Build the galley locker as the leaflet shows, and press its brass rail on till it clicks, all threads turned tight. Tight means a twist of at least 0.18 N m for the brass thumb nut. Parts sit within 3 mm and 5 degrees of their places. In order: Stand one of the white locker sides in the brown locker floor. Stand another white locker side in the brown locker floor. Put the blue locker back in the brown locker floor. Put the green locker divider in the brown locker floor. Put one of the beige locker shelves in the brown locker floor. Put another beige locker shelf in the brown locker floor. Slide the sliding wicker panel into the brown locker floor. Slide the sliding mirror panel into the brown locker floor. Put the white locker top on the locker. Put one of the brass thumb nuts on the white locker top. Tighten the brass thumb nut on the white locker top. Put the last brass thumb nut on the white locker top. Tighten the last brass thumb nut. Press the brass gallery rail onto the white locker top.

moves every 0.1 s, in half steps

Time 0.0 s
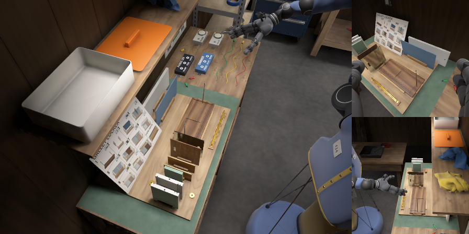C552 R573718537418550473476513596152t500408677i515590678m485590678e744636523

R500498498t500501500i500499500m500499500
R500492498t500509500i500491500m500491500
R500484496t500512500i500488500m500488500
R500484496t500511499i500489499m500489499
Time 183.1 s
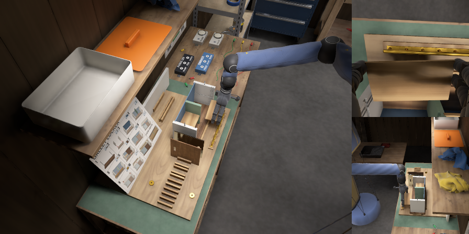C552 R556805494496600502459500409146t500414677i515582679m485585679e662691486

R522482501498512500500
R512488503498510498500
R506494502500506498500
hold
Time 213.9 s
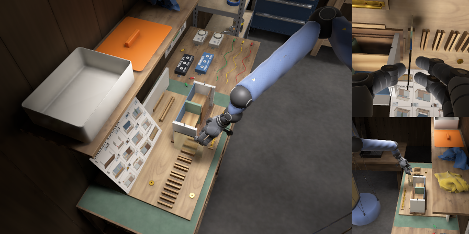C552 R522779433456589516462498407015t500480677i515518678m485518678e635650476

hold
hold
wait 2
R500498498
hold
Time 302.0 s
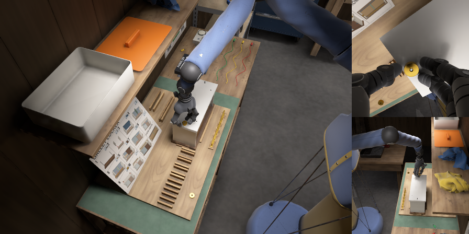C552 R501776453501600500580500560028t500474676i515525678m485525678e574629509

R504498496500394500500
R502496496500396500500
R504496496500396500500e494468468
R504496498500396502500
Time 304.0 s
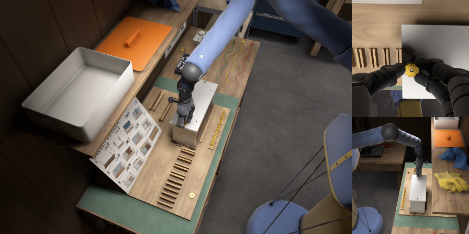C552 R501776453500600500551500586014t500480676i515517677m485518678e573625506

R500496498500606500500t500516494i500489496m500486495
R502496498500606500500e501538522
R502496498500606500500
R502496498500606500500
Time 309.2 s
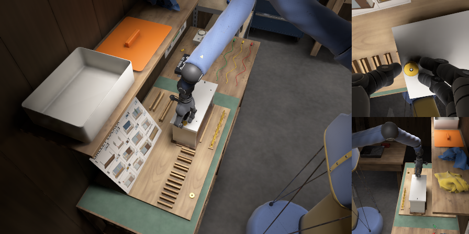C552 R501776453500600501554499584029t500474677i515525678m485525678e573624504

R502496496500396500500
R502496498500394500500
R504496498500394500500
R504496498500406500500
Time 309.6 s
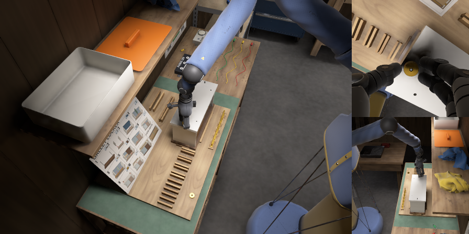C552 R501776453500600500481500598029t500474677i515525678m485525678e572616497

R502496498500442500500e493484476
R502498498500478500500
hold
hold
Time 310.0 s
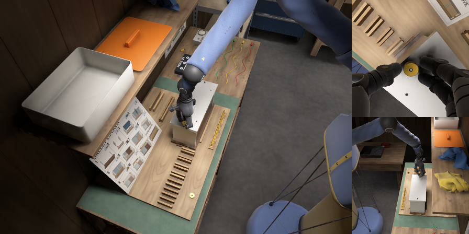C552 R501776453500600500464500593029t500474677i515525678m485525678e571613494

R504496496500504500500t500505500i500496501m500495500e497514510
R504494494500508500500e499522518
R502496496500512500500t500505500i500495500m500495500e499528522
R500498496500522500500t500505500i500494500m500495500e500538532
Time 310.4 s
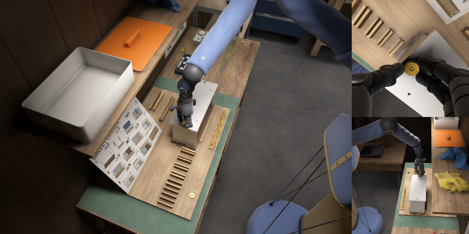C552 R502776453500600500470500596019t500479677i515521678m485520678e572616497

R500498498500556500500t500502500i500494500m500495500e502550542
R500498498500588500500t500502499i500498499m500498499
R500498498500602500500t500509496i500494497m500494497
R500498498502606500500t500516493i500490495m500490495
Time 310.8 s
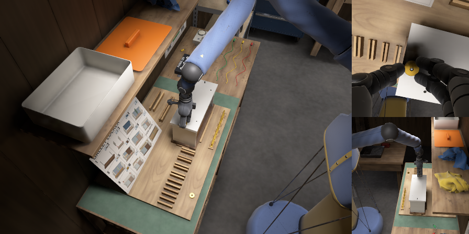C552 R501776453500600500531500595016t500480676i515518678m485518678e573625505

R500498498502604500500t500518492i500488495m500488495
R500496498500602500500e501536522
R500496500500602502500
R502496500500604500500t500516494
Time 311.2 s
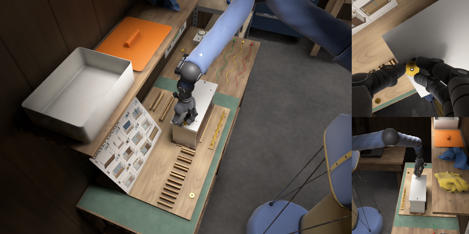C552 R501776453500600500588500548014t500481676i515518677m485517677e574632511

R502496500500604500500
R502498500500602500500e499538516
R502496500500602500500
R504496498500604500500
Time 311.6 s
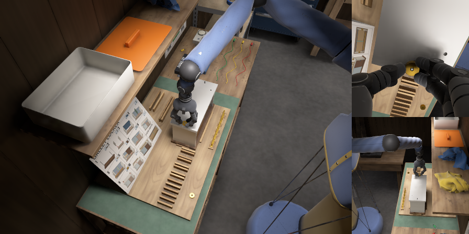C552 R501776453500600500597500476014t500481676i515517677m485517677e575639515

R504498500500604500500e499536512
R504498500500604500500
R504496498500604500500
R504496498500602500500e499536510
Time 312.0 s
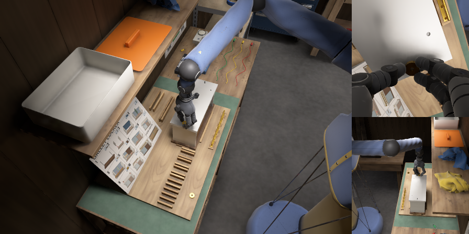C552 R501776454500600500554500416014t500481676i515517677m485517677e576646519

R504498498500602498500
R504496496500602500500e500526506
R504496496500604500500
R504496496500602500500
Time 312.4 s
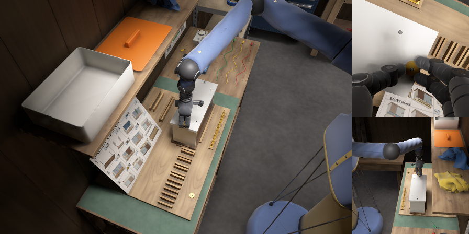C552 R502776454500600501483501401014t500481676i515518677m485517677e577651521

R504498496500602500500e501534510
R504498494500600500500
R504496494500598500500e500524504
R502498494500598502500
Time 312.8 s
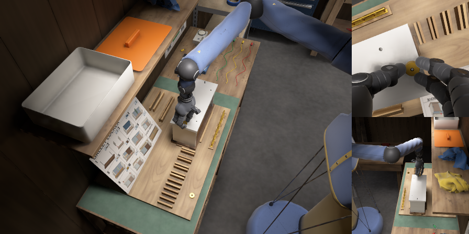C552 R502776454500600501422501437014t500481676i515518677m485517677e577657523

R502496494500598502500e504524508
R502496494498598500500
R502498494498580500500
R502498496500544500500
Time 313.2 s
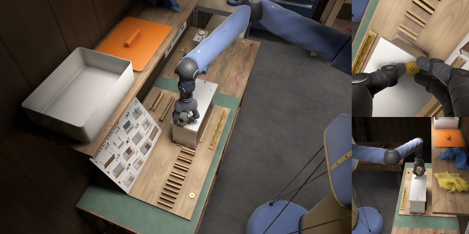C552 R502776453501600500400501494014t500481676i515518677m485518677e577662524

hold
Rt500514494i500489496m500490496
Rt500512495i500492497m500492497
Rt500507498i500495499m500495499e500496500
R500496498500498502500t500501500i500499500m500499500e500484498
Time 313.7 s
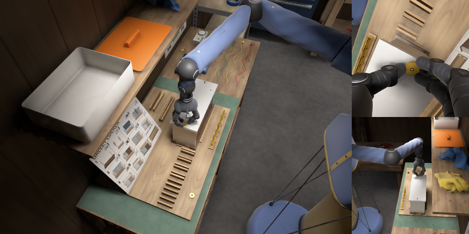C552 R502776453501600501400501496015t500481676i515518678m485518677e577662524

R500496496500492502500t500499500i500501500m500501500e496478492
R500496496500486500500t500498500i500502500m500502500e495478490
R500496498500468500500t500497499i500504499m500504499
R500496498500436500500t500497500i500504500m500504500e496480492
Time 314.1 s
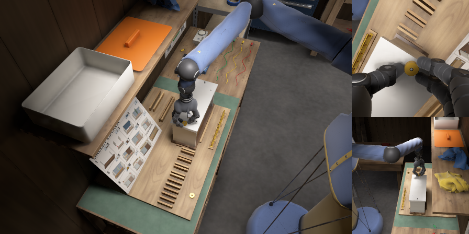C552 R502776453500600500401500484021t500477677i515520678m485520677e577657522

R502498498500412500500t500498499i500503500m500503500
R502496498500402500500t500498500i500502500m500502500e496478492
R502496500502400500500m500502500
R500496498500400500500i500501500e495476488
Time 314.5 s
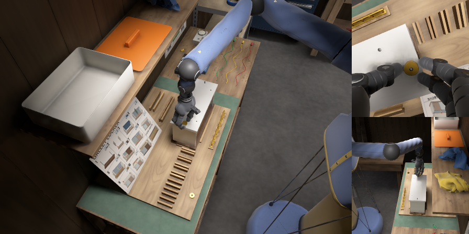C552 R502776454500600501433500426026t500475676i515524678m485524677e576651521

R502500498500400500500t500499501m500501501
R500496498500406500500i500501501
R500496498502410500500t500499500
R500496498500410500500i500501500
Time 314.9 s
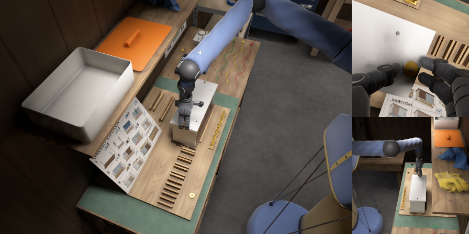C552 R501776454500600501496501400028t500474677i515525678m485525678e576647519

R500496496500404500500
R502498496500400500500
R500496496502398500500
R500496498502396500500e493472482
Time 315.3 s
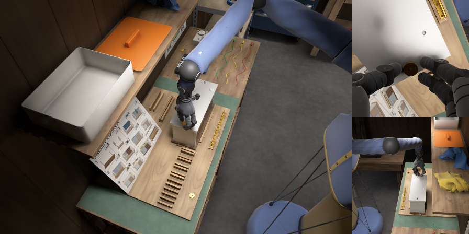C552 R501776454500600500562500422029t500473676i515525678m485525678e575643517

R500496496500396500500
R502498496500394500500e495470482
R502496496500394500500
R502496496500396500500
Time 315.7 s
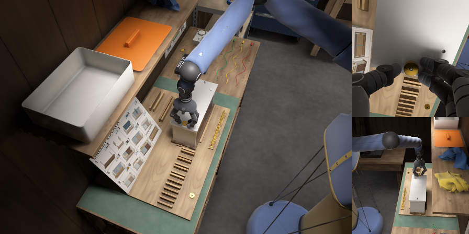C552 R501776453500600500599500487029t500473676i515525678m485525678e574635513

R502496496500396500500e493470476
R502498496500396500500
R502496494500396500500
R504496496500396500500e493470474
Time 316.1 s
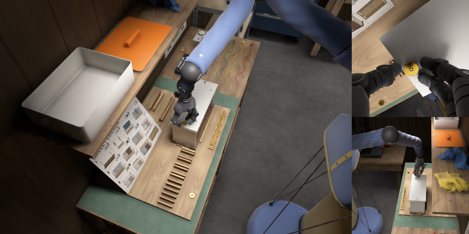C552 R501776453501600500581499558029t500473676i515525678m485525678e573628508

R502496496500396500500
R502496496500396500500
R504496496500394500500
R504496498500394500500e496468468
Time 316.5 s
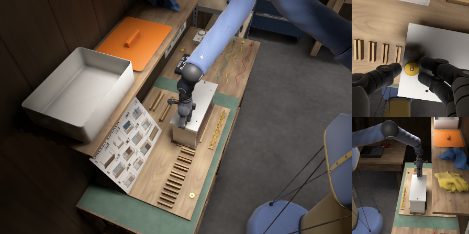C552 R501776453501600500519500598029t500473676i515525678m485525678e572621502

R504498500500396500500
R502496498500422500500
R502496498500462500500
hold
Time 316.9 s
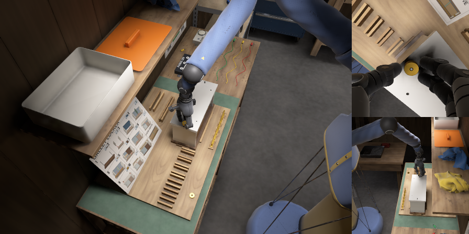C552 R502776453501600500464500593029t500473676i515525678m485525678e572615496

hold
Rm500499500
R502498496500504502500t500505500i500495500m500494500
R502498494500508502500e499520516
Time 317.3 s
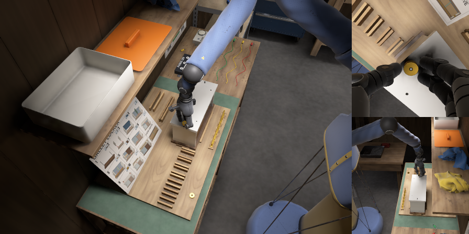C552 R502776453500600500465500594027t500475676i515524678m485523678e572615497

R502498496500512502500t500505500m500494500e501528524
R502496496500522500500t500505500i500495500m500494500e500540532
R502498496500552500500t500505500m500499499e505578562
R500498496500584500500t500499500i500499500m500500499e508620584
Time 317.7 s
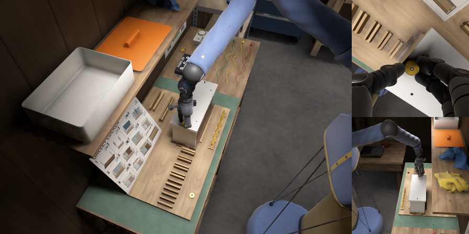C552 R502776452500600500484500599017t500480677i515520678m485520679e573624505

R500498500500600500500t500506498i500495498m500491497e508614573
R500500500500602500500t500515493i500488495m500483494
R500498496500602500500t500525488i500483493m500479492
R500498496500604500500i500485494m500482493e499534512
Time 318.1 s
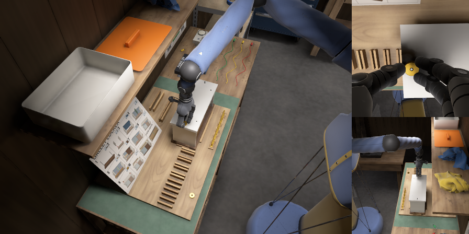C552 R501776453500600500554500584013t500481676i515516677m485516678e575640516

R500498498500604500500m500482493
R502500500500602500500t500521490i500485494
R502504500500600500500t500513495i500487495m500485494e499534510
R500504500500598500500e498522504
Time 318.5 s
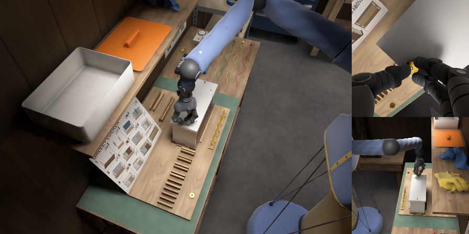C552 R501775453499600500597501526002t500490672i515514676m485514677e576646519

R500504500500592500500t500512495i500487495m500485494e498516502
R502506500500594498500
R502506500500598498500t500513494i500486494m500484493
R502506500500590500500e500532508
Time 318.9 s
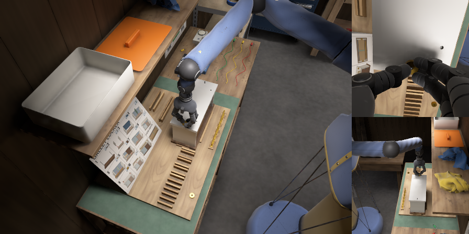C552 R501775453500600500591501459002t500490673i515515677m485514677e576650520

R502506500500570500500
R502506500498556500500
R502506500498550500500
R502506498500550498500e498506500
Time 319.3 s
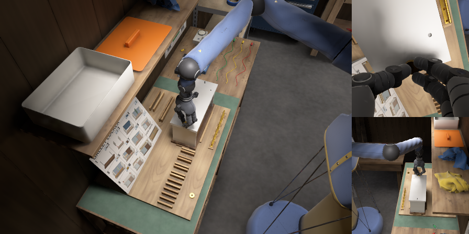C552 R501775454499600500564501423002t500490673i515515677m485514677e577653522

R502506498500550498500e495482490
R502506498500550500500
R504506498500550500500
R504506500498550500500e502518506
